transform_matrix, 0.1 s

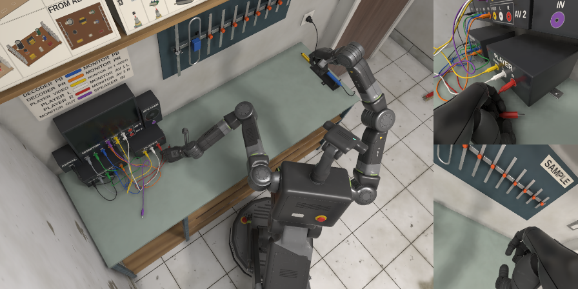R 500 57 529, 0 0 -100, 87 50 0, 8, tips 18 31 106, 18 64 108, 7 43 74, -10 40 66, -22 39 60. L 283 674 -2, 45 23 -86, 44 -90 -1, 8, tips 18 -31 106, 18 -63 107, 6 -43 74, -10 -40 66, -22 -39 60. Base. Camera -452 436 1604, 45 -1 -89, 11 -99 6
right matrix: -0.499 0.867 0.000 0.500 0.867 0.499 0.000 0.057 0.000 0.000 -1.000 0.529; gripper: 0.008; thumb: 0.018 0.031 0.106; index: 0.018 0.064 0.108; middle: 0.007 0.043 0.074; ring: -0.010 0.040 0.066; little: -0.022 0.039 0.060
left matrix: 0.778 0.442 0.446 0.283 0.377 -0.897 0.232 0.674 0.503 -0.012 -0.864 -0.002; gripper: 0.008; thumb: 0.018 -0.031 0.106; index: 0.018 -0.063 0.107; middle: 0.006 -0.043 0.074; ring: -0.010 -0.040 0.066; little: -0.022 -0.039 0.060
base: 0.000 0.000 0.000

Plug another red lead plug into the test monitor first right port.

right matrix: -0.499 0.867 0.000 0.500 0.867 0.499 -0.001 0.058 0.000 -0.001 -1.000 0.529; little: -0.021 0.039 0.060
left matrix: 0.779 0.436 0.451 0.284 0.377 -0.900 0.220 0.674 0.501 -0.002 -0.865 -0.005; gripper: 0.005; thumb: 0.018 -0.034 0.106; index: 0.018 -0.061 0.108; little: -0.021 -0.039 0.060
